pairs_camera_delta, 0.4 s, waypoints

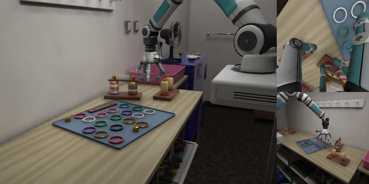R 65 -73 1360, 1 96 27, -89 -11 43, 62, tips 0 -39 141, 112 -36 130, 23 32 141, -23 31 141, -112 -36 130. Base. Camera 443, 0 -96 -27

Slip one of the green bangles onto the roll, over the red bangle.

position x=-54 y=+58 z=-59 rotation rx=-0.3 ry=-8.1 rz=-2.0 grip=+1 thumb thumb_x=+0 thumb_y=-1 thumb_z=+1 index index_x=-1 index_y=+0 index_z=+0 middle middle_x=+0 middle_y=+0 middle_z=+0 ring ring_x=+0 ring_y=+0 ring_z=+0 little little_x=+0 little_y=+0 little_z=+0 | base forward=+0 left=+0 turn_left=+0.0
